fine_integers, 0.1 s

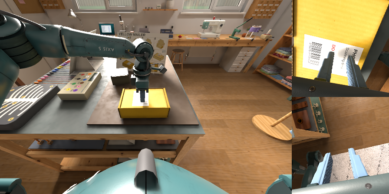R 243 -438 158, 28 -1 -96, -1 -100 0, 33. L 454 16 101, 0 1 -100, -100 -2 -1, 26. Base. Head 0 42. Camera 113 1 409, 74 0 -67, 0 -100 0
24339,-43774,15790,31069,-214,4396,3318,45386,1606,10069,-22385,21864,87,2573,0,0,0,8,7318

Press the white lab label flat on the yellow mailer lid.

24361,-43811,15771,31074,-216,4397,3318,45388,3,9369,-22377,21858,111,2573,14,-1,-2,9,7315
